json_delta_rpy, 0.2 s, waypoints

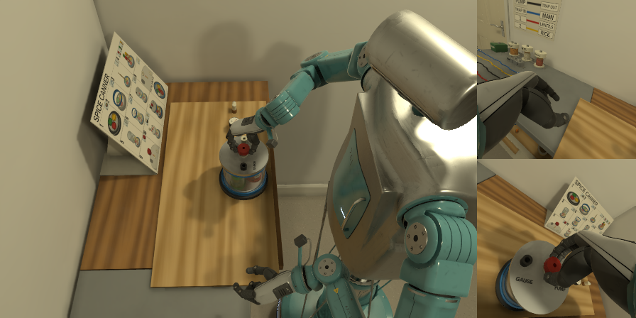R 373 -236 168, 0 0 -100, 93 -36 0, 30, tips 15 22 124, 24 67 125, 7 69 125. L 376 162 150, 62 -53 -57, -64 -76 0, 20, tips 15 -23 124, 15 -71 125, 7 -43 74. Base. Camera 385 593 1180, 0 -62 -79, -100 1 -1

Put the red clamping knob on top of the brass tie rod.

{"right": {"position": {"x": -0.8, "y": -0.5, "z": -0.8}, "rotation": {"roll": -0.5, "pitch": 0.0, "yaw": -8.0}, "grip": 0.34, "thumb": {"thumb_x": -0.5, "thumb_y": -1.5, "thumb_z": 0.0}, "index": {"index_x": 0.0, "index_y": 2.5, "index_z": 0.0}, "middle": {"middle_x": 0.0, "middle_y": 1.9, "middle_z": 0.0}}, "left": {"position": {"x": 0.1, "y": -0.4, "z": 0.0}, "thumb": {"thumb_x": -0.1, "thumb_y": 0.0, "thumb_z": 0.0}, "index": {"index_x": -0.1, "index_y": 0.2, "index_z": 0.0}, "middle": {"middle_x": 0.0, "middle_y": -0.1, "middle_z": 0.2}}}
